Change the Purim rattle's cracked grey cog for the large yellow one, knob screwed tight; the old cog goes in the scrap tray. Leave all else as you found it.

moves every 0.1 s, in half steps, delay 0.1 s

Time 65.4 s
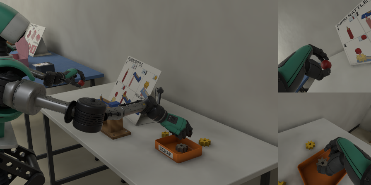C517 R542659606522584549592499460034t515513624i515580625m506543574r490540566l478540559e461603523 L414641747537573557461568438024t515473624i525435625m506433625r490457556l478458551e308590702

B507467543
B510456558
Rl500499500 B513449567
B514446571
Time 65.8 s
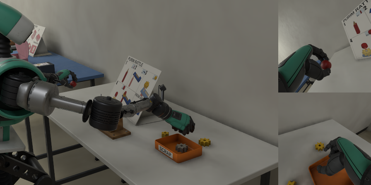C517 R547659620515584552597499474034t515513624i515580625m506543574r490540566l479539559e479603526 L400640741529573562470569434024t515473624i525435625m506433625r490457556l478458551e301590681

B513448568
B511455560
B507466546
B504479528
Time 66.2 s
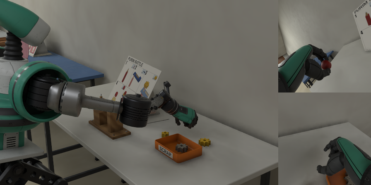C517 R551660638505584553600500491034t515513624i515580625m506543574r490540566l479539559e499603533 L385640731517573566482569429024t515473624i525435625m506433625r490457556l478458551e298590656

hold
hold
hold
hold
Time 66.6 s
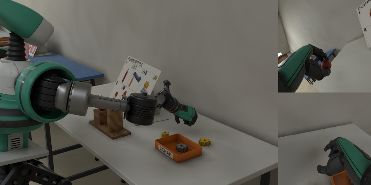C517 R551659640505584553600499492034t515513624i515580625m506543574r490540566l479539559e501603534 L383641731516573566483568429024t515473624i525435625m506433625r490457556l478458551e297590653

hold
hold
hold
hold
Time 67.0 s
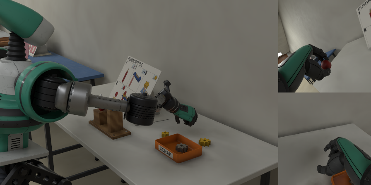C517 R551660639505584553600499492034t515513624i515580625m506543574r490540566l479539559e501603534 L384640730516573566483568429024t515473624i525435625m506433625r490457556l478458551e297590653

hold
hold
R507496488500498500500t500498500i500502500
R517492474500494500500
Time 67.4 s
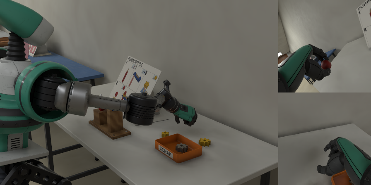C517 R552659638505584553600499493035t515512624i515581625m506543574r490540566l479539559e501603534 L384640731516573566483568429024t515473624i525435625m506433625r490457556l478458551e297590653

R534486452502488499500
R546480436502484499500
R548480429502484501500
R544480437502484501500
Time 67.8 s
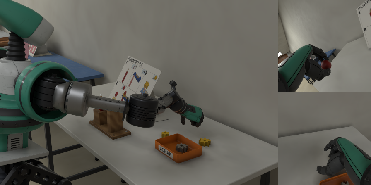C517 R559656627500584554600499502036t515511624i515582625m506543574r490540566l479539559e502601523 L384640730517573566483568429024t515473624i525435625m506433625r490457556l478458551e297590653

R543482439502484501500e498478451
R544480437502484499500e500476456
R544484437502484499500
R539494449502486499500
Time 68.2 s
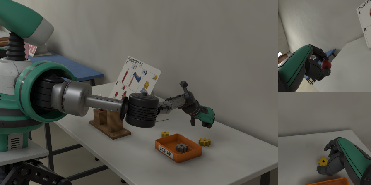C517 R567653615493583555599500513036t515511624i515582625m506543574r490540566l479539559e502597514 L384640731516573566483568429024t515473624i525435625m506433625r490457556l478458551e297590653

R528520475502490499500
R515546500500492500500
R502552514
R500538515
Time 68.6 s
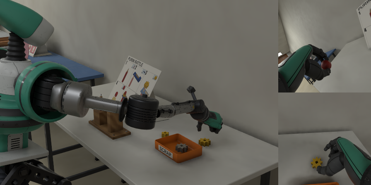C517 R571660613489583555598500519036t515511624i515582625m506543574r490540566l479539559e502599516 L384640730516573566483568429024t515473624i525435625m506433625r490457556l478458551e297590653

R498520509
hold
Lm500508498
hold
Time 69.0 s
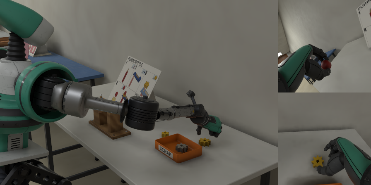C517 R571662614489583555598500519036t515511624i515582625m506543574r490540566l479539559e501601517 L384640730516573566483568429024t515473624i525435625m506433625r490457556l478458551e297590653

hold
R498510507t500501500i500499500
R498524513
R496540522
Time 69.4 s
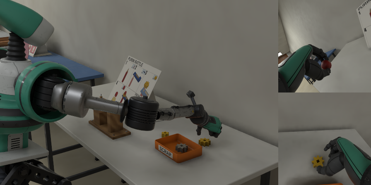C517 R570664615489583555598500519036t515512624i515581625m506543574r490540566l479539559e501602519 L384640730516573566483568429024t515473624i525434625m506433625r490457556l478458551e297590653

R497548526
R496544522
R498536513t500503500i500497500
R499526504t500505500i500495500
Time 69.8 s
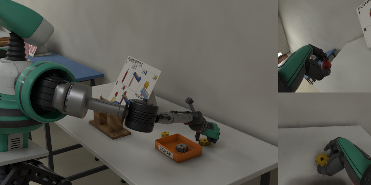C517 R570674620489583555598500519033t515513624i515580625m506543574r490540566l479539559e501606525 L384640731516573566483568429024t515473624i525434625m506433625r490457556l478458551e297590653

R500522500
R500514500t500504500i500495500
Rt500504500i500495500
Ri500495500
